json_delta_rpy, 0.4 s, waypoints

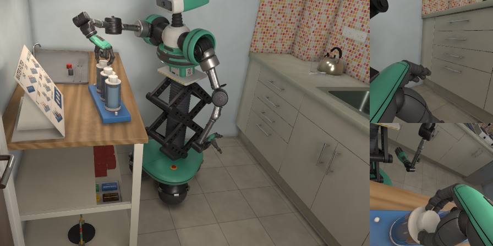R 540 14 1033, 0 0 -100, -68 73 0, 38, tips 16 18 125, 24 71 125, 6 72 126, -10 41 66, -22 39 60. L -112 350 508, -77 31 -55, 60 63 -48, 96, tips 15 12 123, 21 -106 124, 4 -106 125, -13 -107 122, -28 -104 102. Base. Camera 1288 1376 1532, -63 -62 -47, -74 66 12

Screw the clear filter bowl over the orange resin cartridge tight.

{"right": {"position": {"x": 0.6, "y": -0.4, "z": -0.8}, "rotation": {"roll": -0.6, "pitch": -0.4, "yaw": 0.7}, "grip": 0.23, "thumb": {"thumb_x": -0.1, "thumb_y": 18.9, "thumb_z": -4.3}, "index": {"index_x": -0.7, "index_y": -3.3, "index_z": -1.1}, "middle": {"middle_x": 0.0, "middle_y": -5.7, "middle_z": -2.6}, "ring": {"ring_x": 0.0, "ring_y": 0.1, "ring_z": -4.1}, "little": {"little_x": 1.6, "little_y": 0.5, "little_z": -4.1}}, "left": {"position": {"x": -0.1, "y": -0.3, "z": 0.1}}}
